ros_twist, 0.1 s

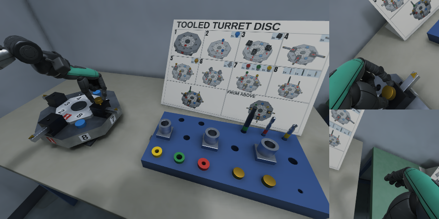R 372 -401 306, 0 1 -100, 90 -43 0, 96, tips 15 -12 123, 21 106 124, 4 106 125, -13 107 122, -28 104 102. L 469 387 105, 1 0 -100, -96 27 -1, 5, tips 3 -32 125, 29 -58 126, 6 -45 69, -10 -42 62, -21 -40 57. Base. Head 17 32. Camera 153 26 384, 72 25 -65, 29 -96 -5

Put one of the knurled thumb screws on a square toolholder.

right_twist: {linear: {x: 0.000, y: 0.000, z: 0.000}, angular: {x: 0.00, y: 0.00, z: 0.00}}
right_gripper: {position: 0.096}
right_thumb: {thumb_x: 0.000, thumb_y: 0.000, thumb_z: 0.000}
right_index: {index_x: 0.000, index_y: 0.000, index_z: 0.000}
right_middle: {middle_x: 0.000, middle_y: 0.000, middle_z: 0.000}
right_ring: {ring_x: 0.000, ring_y: 0.000, ring_z: 0.000}
right_little: {little_x: 0.000, little_y: 0.000, little_z: 0.000}
left_twist: {linear: {x: 0.000, y: 0.000, z: 0.000}, angular: {x: 0.00, y: 0.00, z: 0.00}}
left_gripper: {position: 0.005}
left_thumb: {thumb_x: -0.014, thumb_y: 0.012, thumb_z: 0.001}
left_index: {index_x: 0.010, index_y: -0.017, index_z: 0.001}
left_middle: {middle_x: 0.000, middle_y: 0.000, middle_z: 0.000}
left_ring: {ring_x: 0.000, ring_y: 0.000, ring_z: 0.000}
left_little: {little_x: 0.000, little_y: 0.000, little_z: 0.000}
cmd_vel: {linear: {x: 0.000, y: 0.000}, angular: {z: 0.00}}
head: {pan: 0.00, tilt: 0.00}
